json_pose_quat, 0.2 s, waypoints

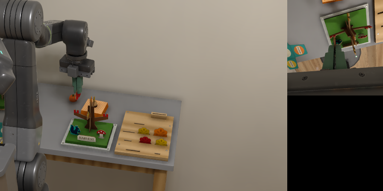R 474 -64 173, 0 -1 -100, -19 -98 1, 2. Base. Camera -857 -395 1102, 82 6 -57, 12 -99 6
{"arm": {"position": [0.474, -0.064, 0.173], "rotation": [0.003, 0.996, -0.094, 0.001], "gripper": 0.002}, "base": [0.000, 0.000, 0.000]}

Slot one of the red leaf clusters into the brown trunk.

{"arm": {"position": [0.473, -0.056, 0.140], "rotation": [-0.001, 1.000, -0.013, 0.000], "gripper": 0.000}}
